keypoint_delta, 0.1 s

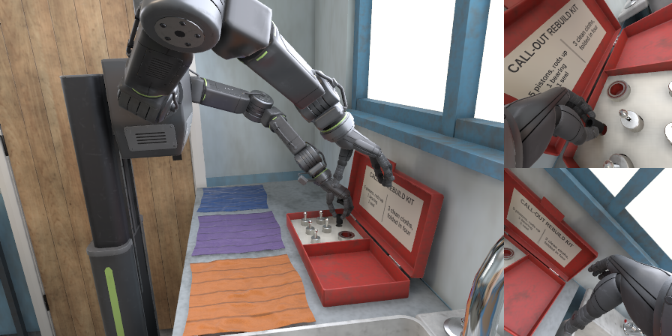R 206 229 641, 0 100 0, 100 0 10, 81, tips 13 -10 103, 18 89 104, 3 90 105, -11 90 102, -24 88 86. L 253 454 967, 6 100 -3, -87 7 49, 13, tips 12 -26 104, 19 -51 105, 5 -52 105, -9 -36 47, -18 -35 43. Base. Camera 514, -1 28 96, 100 5 0

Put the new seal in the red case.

R500500500500500500500500500 L500502500511500494488501506t500488496i499505498m501506498r500500500l500500501
